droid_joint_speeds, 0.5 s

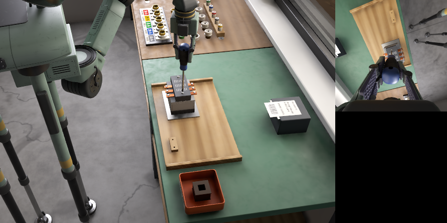R joints -50 124 57 103 48 108 -133, 572 -104 276, 0 0 -100, -89 45 0, 31. Torso joints 603. Base. Camera 219 -1094 1012, 20 69 -69, 96 -30 -1

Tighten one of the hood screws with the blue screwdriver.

[0.07, -0.12, -0.05, 0.04, 0.08, 0.07, 0.11, 0.82, 0.000, 0.000, 0.000, 0.000]
